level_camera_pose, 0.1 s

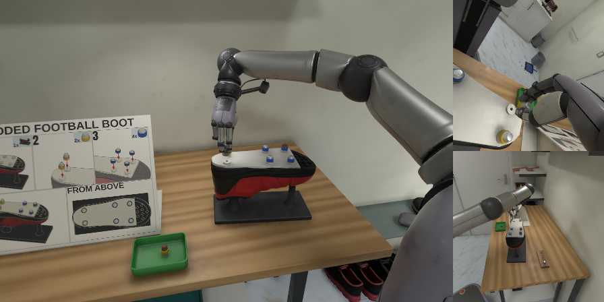R 2 301 592, 0 100 0, -23 0 -97, 10, tips 12 28 104, 20 49 105, 5 53 105, -8 37 47. Base. Camera 510, 0 47 89, 100 0 0
R501575398500600500477500403010t500500500i500500500m500500500r500500500 B500500500

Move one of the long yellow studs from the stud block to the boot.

R501576398500600500477500403000t501507498i499497499m500494498
